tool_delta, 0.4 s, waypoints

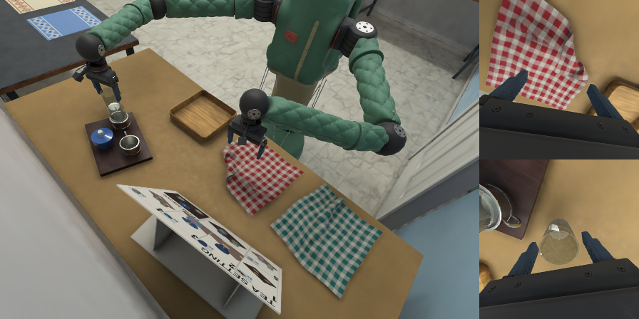R -462 742 810, 0 100 0, -93 0 35, 81. L 102 686 536, 0 100 0, -86 0 51, 110. Base. Camera 1618, 10 81 57, 99 -12 0

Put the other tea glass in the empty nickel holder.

R500500500500500500474 L500500500 B500500500
